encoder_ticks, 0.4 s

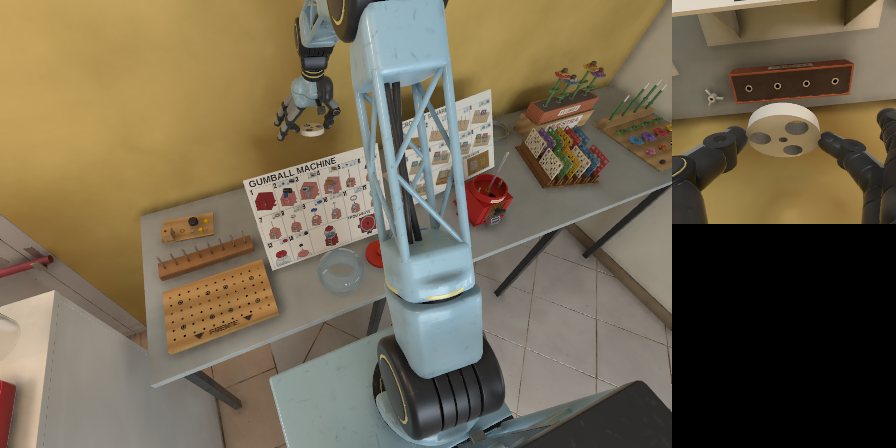R joints 5 35 -2 90 5 46 -92, 826 -79 301, 17 2 -99, 14 99 5, 71, tips 0 -49 176, 30 99 175, 0 45 178, -30 99 175. Torso joints 626. Base. Camera 9 175 920, 56 -23 -80, -38 -93 0
2110,2445,2027,3071,2104,2570,1002,71,0,-49,176,30,99,175,0,45,178,-30,99,175,626,0,0,2048

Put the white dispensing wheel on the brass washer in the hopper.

2118,2408,1926,3116,2094,2580,1113,56,0,-43,176,30,99,175,0,36,177,-30,99,175,627,0,0,2048
